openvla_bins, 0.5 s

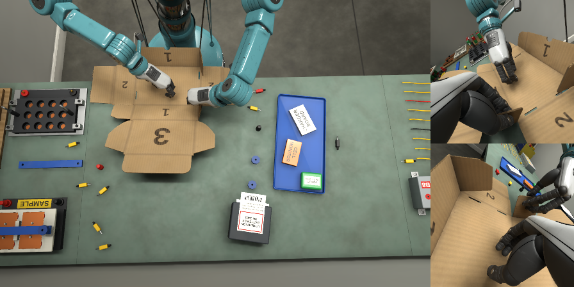R -185 -195 1068, -4 22 97, 88 47 -7, 29, tips 15 24 124, 21 69 126, 4 69 126. L -48 -146 1008, 0 4 100, 100 -2 0, 0, tips 15 -37 124, 21 -50 125, 5 -53 125. Base. Camera 1007, 0 -24 -97

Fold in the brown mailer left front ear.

128 128 128 128 128 128 89 128 128 128 128 128 128 128 128 128 122 101 147 72 129 128 0 128 127 128 128 128 128 128 127 128 128 128 128
